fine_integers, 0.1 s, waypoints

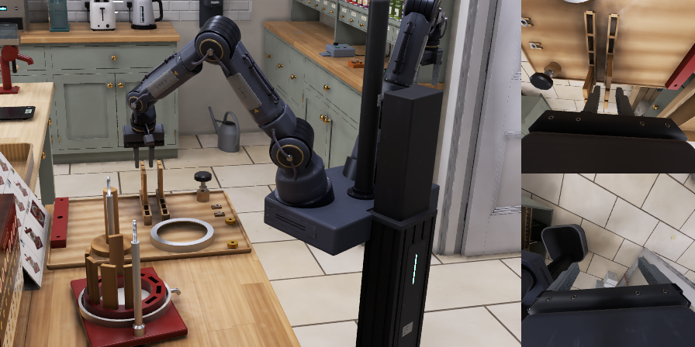R 183 -567 1166, 0 0 -100, 0 -100 0, 110. L 459 399 1019, 27 -15 -95, 49 87 0, 28. Base. Camera -1118 1427 1704, 68 -64 -36, -68 -73 3
18261,-56675,116610,-31403,1,27,11000,45896,39921,101935,7189,27416,-1185,2823,0,0,0

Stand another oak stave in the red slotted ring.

18253,-56681,116609,-31404,0,12,11000,45856,39950,100284,7191,27417,-1179,2823,15,-1,1
